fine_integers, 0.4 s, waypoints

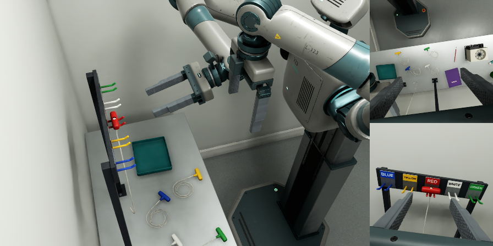R 655 41 705, 96 0 -28, 0 -100 0, 83. L 466 239 817, 0 0 -100, 0 100 0, 128. Camera 775 804 1453, -18 -65 -74, -96 28 -1
65497,4110,70501,-25118,23,-18844,8275,46642,23882,81745,35,-31399,35,12800

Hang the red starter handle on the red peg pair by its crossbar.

done
